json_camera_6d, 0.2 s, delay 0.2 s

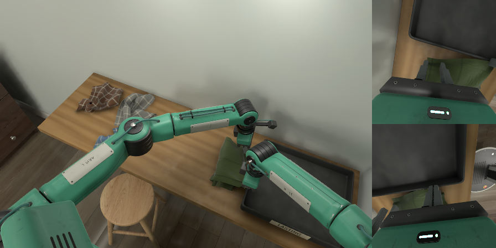R 226 217 921, 0 59 80, -43 73 -54, 2. L 246 92 1017, 22 63 74, -34 76 -55, 31. Base. Camera 927, 0 -60 -80
{"right": {"position": [0.226, 0.217, 0.921], "rotation": [0.903, 0.343, -0.258, -0.429, 0.727, -0.536], "gripper": 0.002}, "left": {"position": [0.246, 0.092, 1.017], "rotation": [0.914, 0.131, -0.384, -0.340, 0.762, -0.551], "gripper": 0.031}, "base": [0.000, 0.000, 0.000]}

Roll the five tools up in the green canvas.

{"right": {"position": [0.226, 0.217, 0.922], "rotation": [0.903, 0.343, -0.259, -0.429, 0.727, -0.536], "gripper": 0.001}, "left": {"position": [0.246, 0.097, 1.023], "rotation": [0.914, 0.131, -0.383, -0.340, 0.762, -0.552], "gripper": 0.027}, "base": [0.000, 0.000, 0.000]}
